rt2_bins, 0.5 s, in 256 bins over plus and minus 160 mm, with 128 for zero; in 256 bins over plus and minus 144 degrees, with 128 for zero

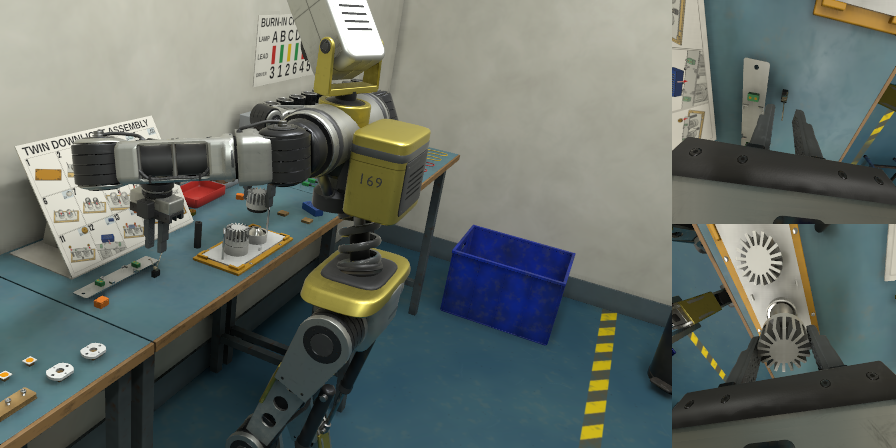R 312 -178 127, 1 0 -100, 99 -11 1, 58. L 397 114 79, 0 0 -100, -100 6 0, 24. Base. Camera -421 1150 713, 33 -86 -38, -90 -41 13

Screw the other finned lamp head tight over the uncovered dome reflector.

0 126 130 95 128 128 129 145 128 128 128 128 128 128 199 128 128 128
